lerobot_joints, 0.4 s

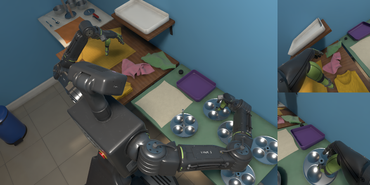R joints 66 40 -85 69 113 -37 -8, 574 -139 50, -22 45 -86, 90 43 0, 24, tips 15 19 124, 15 74 125, 6 44 75, -10 40 66, -22 39 59. L joints 9 72 30 120 77 -99 20, 377 430 318, 0 0 -100, -100 0 0, 96, tips 15 12 123, 21 -106 124, 4 -106 125, -13 -107 122, -28 -104 102. Torso joints 441. Base. Camera -121 -529 1182, 33 55 -77, 72 -67 -18
{"right_j1.pos": 66.4, "right_j2.pos": 40.0, "right_j3.pos": -85.3, "right_j4.pos": 68.8, "right_j5.pos": 112.9, "right_j6.pos": -37.2, "right_j7.pos": -7.5, "right_grip.pos": 25, "right_thumb_x.pos": 14.9, "right_thumb_y.pos": 19.5, "right_thumb_z.pos": 124.1, "right_index_x.pos": 15.3, "right_index_y.pos": 73.7, "right_index_z.pos": 125.1, "right_middle_x.pos": 5.9, "right_middle_y.pos": 43.6, "right_middle_z.pos": 74.5, "right_ring_x.pos": -9.7, "right_ring_y.pos": 40.1, "right_ring_z.pos": 65.8, "right_little_x.pos": -21.5, "right_little_y.pos": 39.0, "right_little_z.pos": 59.5, "left_j1.pos": 9.3, "left_j2.pos": 71.6, "left_j3.pos": 30.3, "left_j4.pos": 119.6, "left_j5.pos": 76.5, "left_j6.pos": -99.0, "left_j7.pos": 19.7, "left_grip.pos": 100, "left_thumb_x.pos": 15.1, "left_thumb_y.pos": 12.0, "left_thumb_z.pos": 123.1, "left_index_x.pos": 21.1, "left_index_y.pos": -105.7, "left_index_z.pos": 124.2, "left_middle_x.pos": 4.0, "left_middle_y.pos": -106.2, "left_middle_z.pos": 125.3, "left_ring_x.pos": -12.6, "left_ring_y.pos": -106.9, "left_ring_z.pos": 121.5, "left_little_x.pos": -28.1, "left_little_y.pos": -104.4, "left_little_z.pos": 102.2, "t1.pos": 440.9, "forward.pos": 0.0, "left.pos": 0.0, "turn_left.pos": 0.0}

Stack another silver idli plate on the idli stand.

{"right_j1.pos": 65.2, "right_j2.pos": 38.8, "right_j3.pos": -86.5, "right_j4.pos": 66.6, "right_j5.pos": 115.3, "right_j6.pos": -35.6, "right_j7.pos": -10.7, "right_grip.pos": 7, "right_thumb_x.pos": 14.8, "right_thumb_y.pos": 31.5, "right_thumb_z.pos": 124.1, "right_index_x.pos": 15.3, "right_index_y.pos": 62.7, "right_index_z.pos": 125.1, "right_middle_x.pos": 5.8, "right_middle_y.pos": 43.5, "right_middle_z.pos": 74.6, "right_ring_x.pos": -9.7, "right_ring_y.pos": 40.2, "right_ring_z.pos": 65.4, "right_little_x.pos": -21.3, "right_little_y.pos": 39.0, "right_little_z.pos": 60.2, "left_j1.pos": 9.3, "left_j2.pos": 71.7, "left_j3.pos": 30.2, "left_j4.pos": 119.6, "left_j5.pos": 76.5, "left_j6.pos": -99.0, "left_j7.pos": 19.7, "left_grip.pos": 100, "left_thumb_x.pos": 15.1, "left_thumb_y.pos": 12.0, "left_thumb_z.pos": 123.1, "left_index_x.pos": 21.1, "left_index_y.pos": -105.6, "left_index_z.pos": 124.2, "left_middle_x.pos": 4.0, "left_middle_y.pos": -106.2, "left_middle_z.pos": 125.3, "left_ring_x.pos": -12.6, "left_ring_y.pos": -106.9, "left_ring_z.pos": 121.5, "left_little_x.pos": -28.1, "left_little_y.pos": -104.4, "left_little_z.pos": 102.2, "t1.pos": 441.0, "forward.pos": 0.0, "left.pos": 0.1, "turn_left.pos": 0.0}
